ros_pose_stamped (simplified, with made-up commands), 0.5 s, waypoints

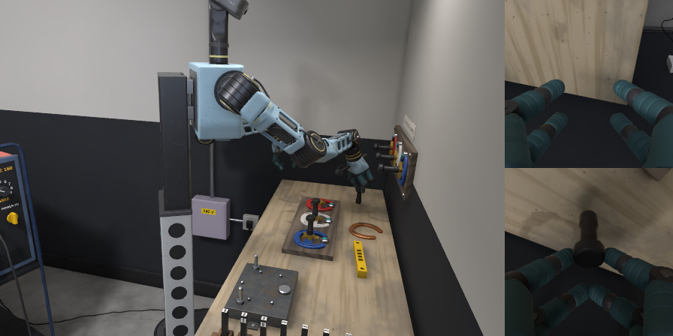R 627 -43 107, 43 3 -90, -8 100 0, 23, tips 19 -19 130, 19 20 131, -19 6 126, -19 -6 126. L 423 280 110, 39 5 -92, -81 50 -32, 44, tips 19 30 131, 19 -30 131, -19 -30 131, -19 30 131. Base. Camera -154 -1258 609, 24 92 -30, 97 -25 3
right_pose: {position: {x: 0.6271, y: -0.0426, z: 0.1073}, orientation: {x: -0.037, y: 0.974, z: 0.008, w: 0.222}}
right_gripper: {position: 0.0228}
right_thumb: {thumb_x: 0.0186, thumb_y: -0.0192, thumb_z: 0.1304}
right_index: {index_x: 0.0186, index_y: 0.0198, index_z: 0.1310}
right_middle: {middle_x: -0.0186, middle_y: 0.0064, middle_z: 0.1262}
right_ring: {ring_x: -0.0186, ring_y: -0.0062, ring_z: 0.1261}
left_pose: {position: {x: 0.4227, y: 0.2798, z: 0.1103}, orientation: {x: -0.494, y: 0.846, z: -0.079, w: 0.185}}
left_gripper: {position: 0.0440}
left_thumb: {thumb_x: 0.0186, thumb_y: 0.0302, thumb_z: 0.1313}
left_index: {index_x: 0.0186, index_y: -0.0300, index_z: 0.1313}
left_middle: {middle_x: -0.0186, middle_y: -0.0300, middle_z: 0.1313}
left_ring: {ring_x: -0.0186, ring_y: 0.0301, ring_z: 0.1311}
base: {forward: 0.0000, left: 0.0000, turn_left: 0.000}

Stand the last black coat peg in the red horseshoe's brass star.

right_pose: {position: {x: 0.4924, y: -0.0145, z: 0.1424}, orientation: {x: -0.175, y: 0.960, z: 0.035, w: 0.214}}
right_gripper: {position: 0.0078}
right_thumb: {thumb_x: 0.0185, thumb_y: -0.0067, thumb_z: 0.1264}
right_index: {index_x: 0.0186, index_y: -0.0003, index_z: 0.1235}
right_middle: {middle_x: -0.0186, middle_y: 0.0021, middle_z: 0.1241}
right_ring: {ring_x: -0.0186, ring_y: -0.0020, ring_z: 0.1240}
left_pose: {position: {x: 0.4223, y: 0.2797, z: 0.1106}, orientation: {x: -0.494, y: 0.846, z: -0.078, w: 0.186}}
left_gripper: {position: 0.0436}
left_thumb: {thumb_x: 0.0186, thumb_y: 0.0301, thumb_z: 0.1314}
left_index: {index_x: 0.0186, index_y: -0.0302, index_z: 0.1311}
left_middle: {middle_x: -0.0186, middle_y: -0.0300, middle_z: 0.1314}
left_ring: {ring_x: -0.0186, ring_y: 0.0302, ring_z: 0.1306}
